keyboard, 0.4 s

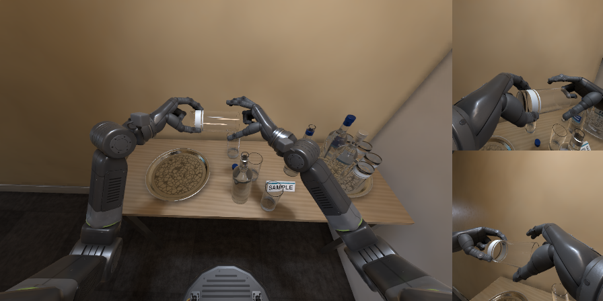R 16 319 416, -88 35 31, 1 -64 77, 93, tips 15 -7 125, 24 101 126, 6 101 126, -10 40 66, -22 39 59. L -86 312 411, 77 58 28, -1 45 -90, 52, tips 16 -14 125, 23 -80 125, 6 -82 125, -11 -43 56, -22 -42 51. Base. Head 0 47. Camera 699, 0 74 67, 100 0 0

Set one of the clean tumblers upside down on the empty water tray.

R> d28 f3 w1 l1 L> a6 f1 x15
